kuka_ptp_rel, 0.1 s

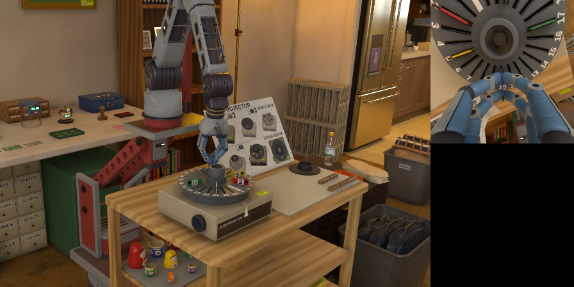R joints 19 30 119 1 39 103, 624 -140 1016, -12 5 -99, -53 -84 3, 0, tips 18 -7 146, 18 6 146, -18 8 146, -18 -6 146. Torso joints 539. Base. Camera 1654 -1188 1542, -66 68 -31, 71 70 3

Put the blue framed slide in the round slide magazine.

PTP_REL {A1 -0.07, A2 0.25, A3 -0.01, A4 -0.21, A5 -0.40, A6 0.35}
GRIP(0.4)
